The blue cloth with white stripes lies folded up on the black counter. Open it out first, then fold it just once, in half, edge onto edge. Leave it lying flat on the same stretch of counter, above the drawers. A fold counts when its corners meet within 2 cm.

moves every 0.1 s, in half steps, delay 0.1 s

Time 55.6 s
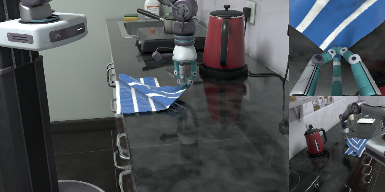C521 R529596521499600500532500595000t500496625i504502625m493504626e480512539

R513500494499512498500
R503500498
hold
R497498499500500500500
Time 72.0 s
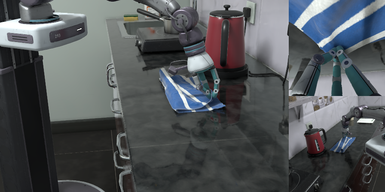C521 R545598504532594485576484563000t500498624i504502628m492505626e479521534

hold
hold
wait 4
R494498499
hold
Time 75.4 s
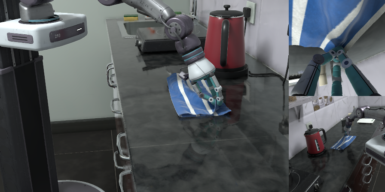C521 R547599491543587476590459514000t500498624i504502628m492505626e477524529

R497506483493496497500
R498504489496498498500
hold
R497498499
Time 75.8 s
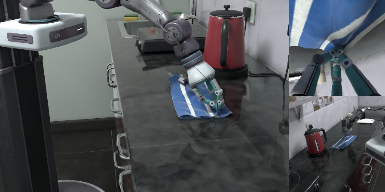C521 R547600488545585474589458518000t500498624i504502628m492505626e476526528

hold
Rt500523483i463478469m533481471
Rt500514489i473484480m524486480
Rt500496497i493496492m506497493
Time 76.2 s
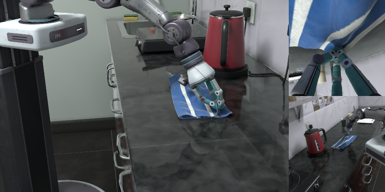C521 R547600488546585474589458518000t500498623i504502629m492505626e476525528

Rt500483500i512507495m492505497
Rt500481501i516509495m490506498
Rt500482501i517510494m488507499
Rt500493500i509505498m493504500
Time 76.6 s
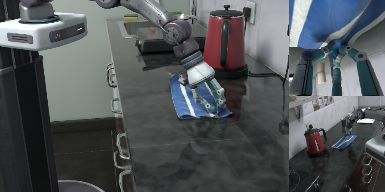C521 R547600488546585474589458518020t500482623i513508623m486508623e476525528

Rt500499500i503502500m498501501
Rt500502500i500500502
hold
Ri499499501
hold
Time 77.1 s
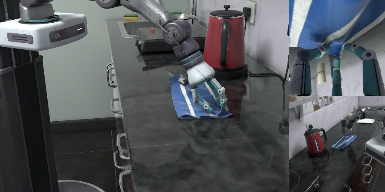C521 R547600488546585474589458518029t500479623i519511623m482510623e476525528

hold
R507494493492496491500
R520490487484492482500
R525492484477488479500
R523496483474486478500
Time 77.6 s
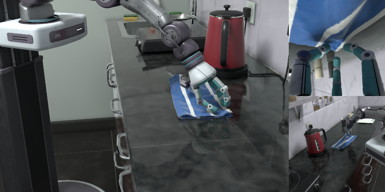C521 R550599486553579470585452524028t500479623i518510623m482510623e476525528

R523496483472484482500
R519488485474486486500
R506466491489490502500
R490444499505496518500
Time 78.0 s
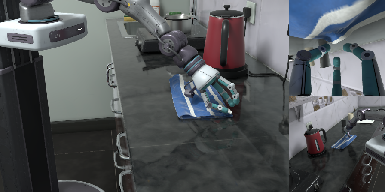C521 R555596483564568463576451542028t500479623i518510623m482510623e476526528

R483442503512498523500
R486456504510500520500
R491476501506500510500
hold
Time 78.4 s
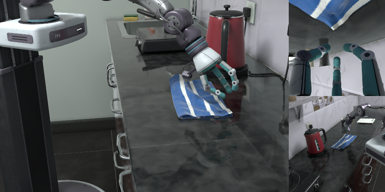C521 R553587483555577468582458540028t500479623i518510623m482510623e476520528

hold
hold
R485492521501492509500t500488500i510506500m490506500
R474486545502484518500t500476500i521512500m479512500
R467488561502480522500
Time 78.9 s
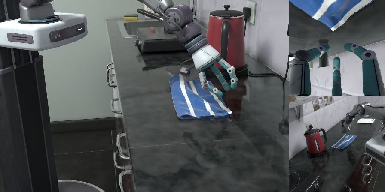C521 R551586486552580471582462542039t500473623i522513624m478513624e476517528

R466500566502478525500
R465506567503476527500
R465506567503474527500
R466504569504474526500
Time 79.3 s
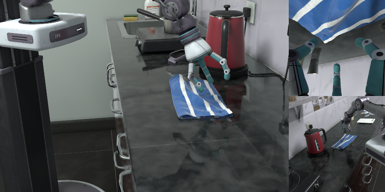C521 R544586500541589480580476555075t500456623i538522623m462522623e476507533

R466502569504476526500
R466502569504474526500
R466502569504474526500
R466504569506474525500
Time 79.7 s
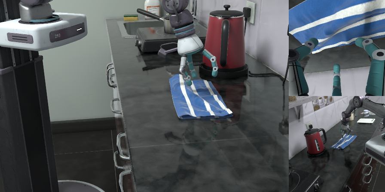C521 R537587515527596489571488569076t500455623i539522623m461522623e477501538

R466504569506474525500
R464504570506474525500
R466506569505474523500
R469514562504476521500
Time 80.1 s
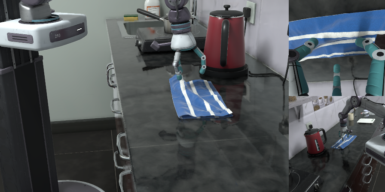C521 R529589531510599497556497582076t500455623i539522623m461522623e478498546

R472522553505478518500
R482530535503486512500
R491536515502494506500
R495540503
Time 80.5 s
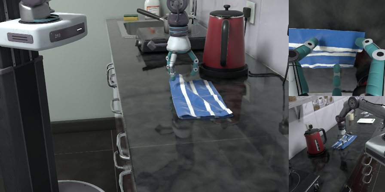C521 R525594539501600500548500588076t500455623i539522623m461522623e480500549

R497538499
R497534499500500500500
R497530499
R497520499
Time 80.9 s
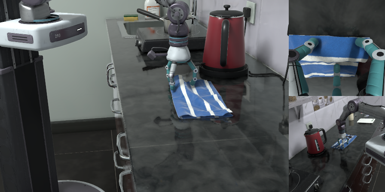C521 R525602539500600500547500588076t500455623i539522623m461522623e482506549

R499506498
hold
hold
R499502498t500497500i503502500m496502500
R502502499t500494500i506503500m494504499
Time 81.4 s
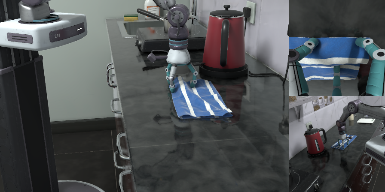C521 R525603539500600500547500588076t500455623i539523623m461522623e482509549

Ri506504500m493504499
R502500499t500496500i507504500m493504499
R502500499t500496500i508504500m494503500
R502500499t500496500i508504499m497502500
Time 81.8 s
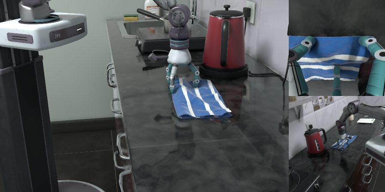C521 R526603539500600500547500588090t500449623i545526623m454526623e483509549

R500500500t500496500i507504499
R500500500
Rt500498500i504502500
hold
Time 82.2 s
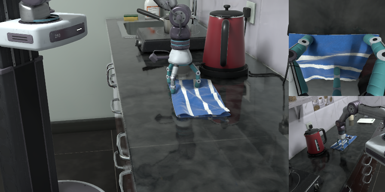C521 R527603539500600500547500588100t500445623i552530622m452527623e483510549

Ri501501500
Rt500499500i500500501
R499496498i499499500
R497478499t500499500
R498460497i498499500
R498454485i498499500
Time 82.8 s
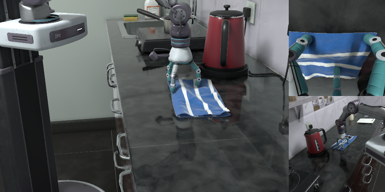C521 R527601539500600500547500588100t500444623i551529623m452527623e482509549

R500460467i498499500
R502476447t500501500
R503492434
R503500430
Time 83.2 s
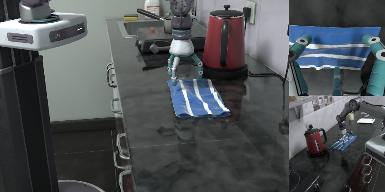C521 R527594531500600500547500588098t500444623i549528623m452528623e481505546

R504502431
R502508440
R501518452
R500526474
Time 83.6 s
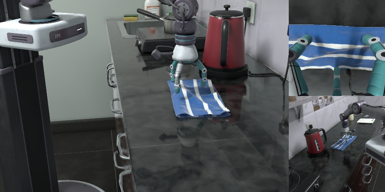C521 R528596518500600500547500588098t500445623i549528623m452528623e480512538

R499532491
R499532498
R497530499
R497518499
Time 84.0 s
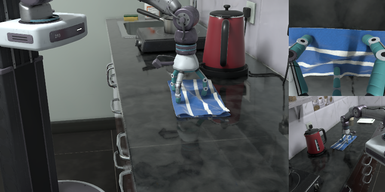C521 R529602516500600500547500588098t500445623i549528623m452528623e480520536

hold
hold
R500502500t500497500i501501501m497502501
Rt500494500i504502501m495503501
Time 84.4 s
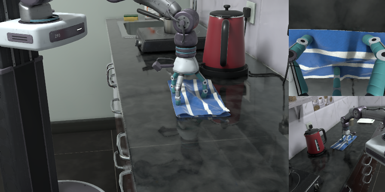C521 R528603516500600500547500588098t500444623i549528623m452528623e480522536

R500502500t500493500i504502501
R502502499t500493500i505503501m495503500
R503502501i505503500m496503499
Rm496502499
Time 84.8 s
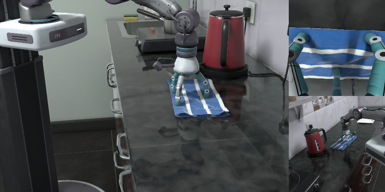C521 R529603516500600500547500588112t500436623i554531624m446531624e480524536

R500502500t500501500i503502500m498501500
Rt500501500m501500500
Rt500501500i501500499
Rt500502500i501500500m502499501
Rt500507501i493496502m507496502
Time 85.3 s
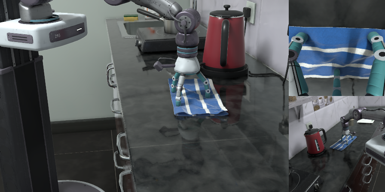C521 R529604516500600500547500588115t500436623i557533623m445532623e480524536

R498496501t500511502i487492504m513493503
R498478501t500511502i484491504m514492503
R497456499i488493503
R486436500t500499501i498499501m501500501
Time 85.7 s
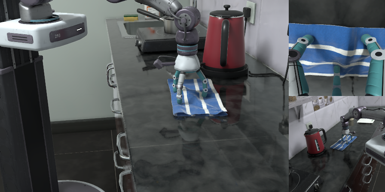C521 R530601516500600500547500588090t500447625i546526627m456525626e480523536

R468426501t500489499i510506498m489506499
R441426504t500484498i515509496m483510497
R418430505t500487498
R404432506i508504497
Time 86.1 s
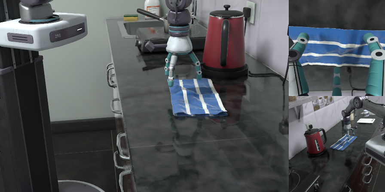C521 R522586517500600500547500588113t500436624i554531625m446531625e477503537

R403434507
R404434506m498501499
R407436507
R423448506
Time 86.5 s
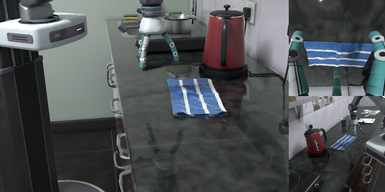C521 R500571519501600499547500588119t500431623i559534623m441534623e461475539

R443464503
R469480500
hold
hold
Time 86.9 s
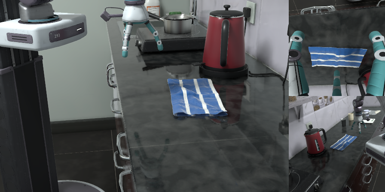C521 R492566520500600500547500588119t500431623i559534623m440534623e455470540

hold
hold
hold
R512510500t500511500i489494500m511494500
R530522502t500512500
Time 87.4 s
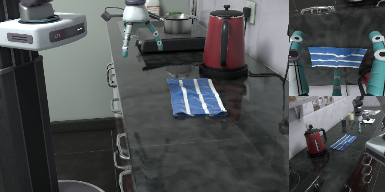C521 R493566519500600500547500588119t500431623i559534623m440534623e455470540

R540530503t500510499i490494500m510494500
R541532505t500507499i490494499m509495499
R541532505t500506500i490494500m510494500
R540532503t500505500i489494500m510494500
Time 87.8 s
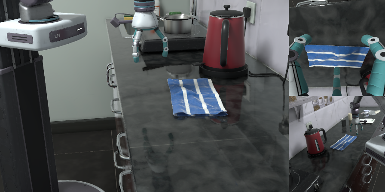C521 R500572520500600500547500588096t500444623i546527623m453527623e462476539

R540530503t500506500i495497500m504497500
R540530503t500507500i496497500m504498500
R541530505t500508500m504498500
R541532505t500499500i496498500
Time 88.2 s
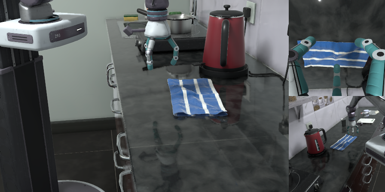C521 R509578521499600500547500588077t500452623i537522623m461522623e469484539

R540530503t500507500i486492498m514492498
R540530503t500503500i499500500m501500500
R539530506
R539532506t500501500
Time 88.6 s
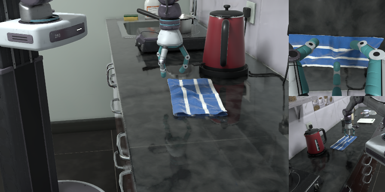C521 R518585522499600500547500588060t500458623i529517622m470517623e475494539

R535532504
R527534502
R517536501
R510536501
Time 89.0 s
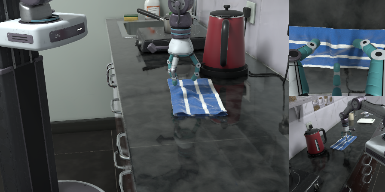C521 R526592523499600500547500588067t500459623i535520623m465520623e479506540

R503534501
R499532498
R499530498
R499528498
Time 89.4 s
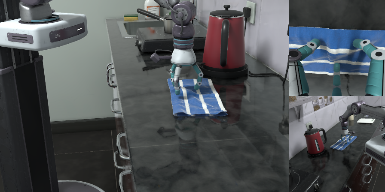C521 R527600523500600500547500588068t500459623i535520623m465520623e481513540

R497516499
hold
hold
Rt500498500i503502501m497501500
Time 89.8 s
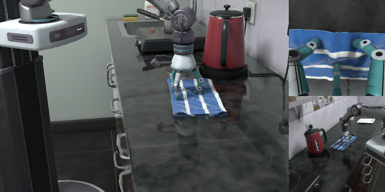C521 R527603523500600500547500588068t500459623i535520623m465520623e481516540

R497502499t500497500i504502501
Ri505503501m497502500
hold
R499502498t500497500i507504501m495503500
Ri508504501
R500502500i508504500
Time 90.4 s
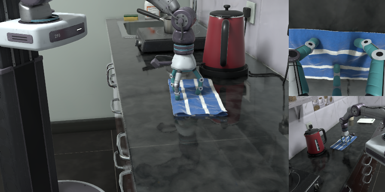C521 R528603523500600500547500588075t500455623i537522623m461523623e481516540

Rm499500500
Rt500497500i507504500m499501500
Ri506504500
Rt500498500
hold
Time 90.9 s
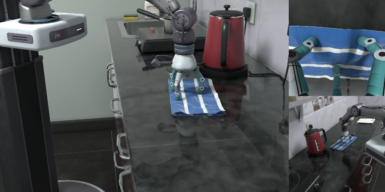C521 R528603523500600500547500588083t500452623i543525623m459524623e481517540

hold
R497498499i502501500
R497482499
R497460499t500493500i507504500m493504500
R492442498t500482500i514508499m484509500
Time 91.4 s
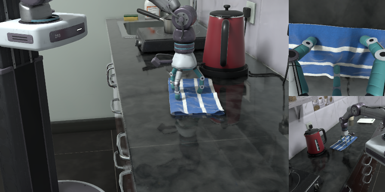C521 R528601523500600500547500588086t500452623i546526623m458524623e481516540

R482436497t500483500i513508500m483510500
R461438494i508505500
R441440492t500494499
R428440491
